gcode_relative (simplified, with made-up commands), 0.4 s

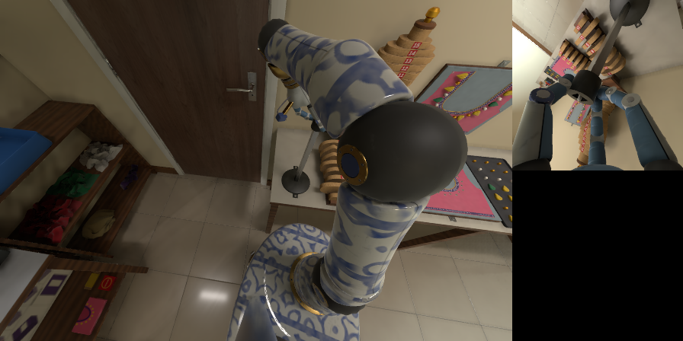R 473 141 383, 24 -53 -81, 86 50 -7, 25, tips 0 -48 153, 6 3 145, -7 2 145. Base. Camera 6 174 744, 50 18 -85, 33 -94 0

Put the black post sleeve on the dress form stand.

G91 G1 X0.7 Y0.1 Z-71.7 A0.0 B0.0 C0.0 S10.4
